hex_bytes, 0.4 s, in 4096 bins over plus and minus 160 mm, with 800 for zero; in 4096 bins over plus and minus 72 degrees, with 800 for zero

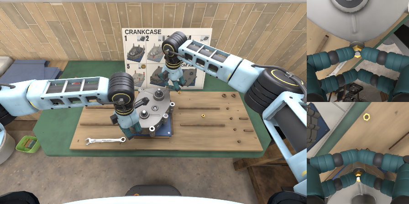R 83 500 441, 5 100 6, 68 1 -74, 0, tips 19 -5 108, 19 6 108, -19 10 108, -19 -10 107. L -97 501 224, -7 100 -5, 61 0 -79, 6, tips 19 11 109, 19 -11 110, -19 -7 110, -19 6 110. Base. Head 0 55. Camera 606, 0 82 57, 100 0 0

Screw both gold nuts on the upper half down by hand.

7C88A27FA79D806C4DFFF8007C481880085882E80084182A8007C382F8307607FC85E804C4DFFF8007E27E38008457D18008477D28007BA7D2800800800800800
